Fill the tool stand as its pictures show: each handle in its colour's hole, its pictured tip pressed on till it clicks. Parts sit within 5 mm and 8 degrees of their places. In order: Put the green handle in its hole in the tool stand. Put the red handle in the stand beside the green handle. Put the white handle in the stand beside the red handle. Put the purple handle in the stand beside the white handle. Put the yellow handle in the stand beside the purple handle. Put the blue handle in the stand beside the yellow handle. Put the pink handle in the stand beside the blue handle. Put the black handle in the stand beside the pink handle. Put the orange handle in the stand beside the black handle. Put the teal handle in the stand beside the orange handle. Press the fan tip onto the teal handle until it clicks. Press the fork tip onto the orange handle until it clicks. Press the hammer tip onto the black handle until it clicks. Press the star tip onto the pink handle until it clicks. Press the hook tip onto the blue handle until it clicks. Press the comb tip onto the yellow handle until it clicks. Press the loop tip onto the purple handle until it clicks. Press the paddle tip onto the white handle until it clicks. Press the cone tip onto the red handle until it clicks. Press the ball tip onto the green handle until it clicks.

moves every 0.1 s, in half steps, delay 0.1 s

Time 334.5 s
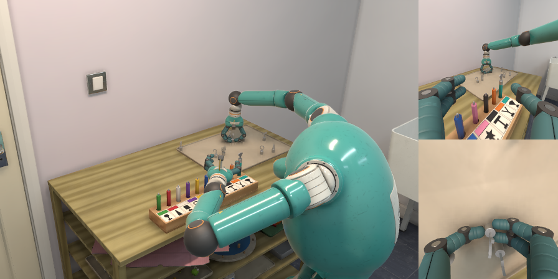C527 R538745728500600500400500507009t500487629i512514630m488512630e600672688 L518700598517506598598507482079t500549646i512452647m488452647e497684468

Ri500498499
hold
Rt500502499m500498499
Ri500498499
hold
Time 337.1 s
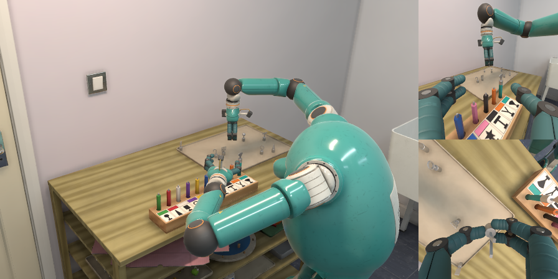C527 R530707661505600498497498400006t500488629i512512630m488511630e597660688 L518700598517506598598507482079t500549646i512452647m488452647e497684468

R487500376492410499500e419516475
R487502390492416499500e426498474
R488502407491422500500e435500474
R494512430491434500500e448514475
R496524450494448499500
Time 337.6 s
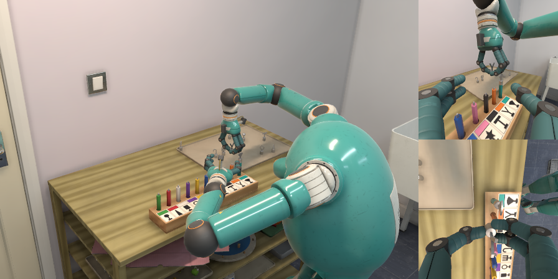C527 R526708628508600497576492435006t500489629i512512630m488510630e574664680 L518701598517506598598507482079t500549646i512452647m488452647e497684468

R498528471496464500500
R499524488497478501500
R499516497497490501500
hold
R500500500500500500500
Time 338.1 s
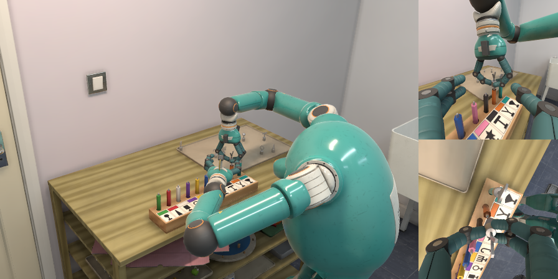C527 R526713623509600496589490456006t500489629i512512630m488510630e572668679 L518700598517506598598507482079t500549646i512452647m488452647e497684468

hold
R500500500
hold
R501500503500504500500 L500500504
R502502510500514500500 L497502521
R504506515502522501500 L497504542
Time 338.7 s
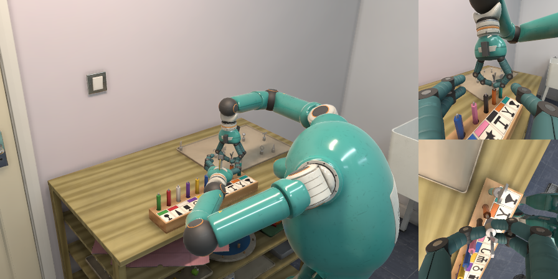C527 R526713623508600495587491452006t500489629i512512630m488510630e573668679 L518701600517505598598507482079t500549646i512452647m488452647e496683470

R506510516502522501500i500495498m500498500 L495506566
R505510513500516500500 L494506583
R503510508500510500500 L494506589
R501510503 L494506583
R500510500 L494506563
